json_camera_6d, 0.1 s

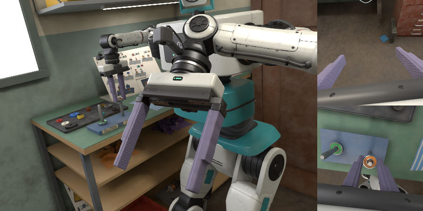R -180 -33 1189, 14 94 31, 72 -31 62, 34. L -7 101 396, -33 89 -31, -80 -9 60, 128. Base. Camera 429, -14 -94 -31
{"right": {"position": [-0.180, -0.033, 1.189], "rotation": [-0.676, -0.142, 0.723, 0.724, -0.311, 0.615], "gripper": 0.034}, "left": {"position": [-0.007, 0.101, 0.396], "rotation": [-0.504, -0.446, -0.739, -0.797, -0.089, 0.598], "gripper": 0.128}, "base": [0.000, 0.000, 0.000]}

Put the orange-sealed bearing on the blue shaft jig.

{"right": {"position": [-0.179, -0.028, 1.191], "rotation": [-0.676, -0.143, 0.723, 0.724, -0.311, 0.616], "gripper": 0.028}, "left": {"position": [-0.007, 0.101, 0.396], "rotation": [-0.505, -0.446, -0.739, -0.797, -0.089, 0.598], "gripper": 0.128}, "base": [0.000, 0.000, 0.000]}
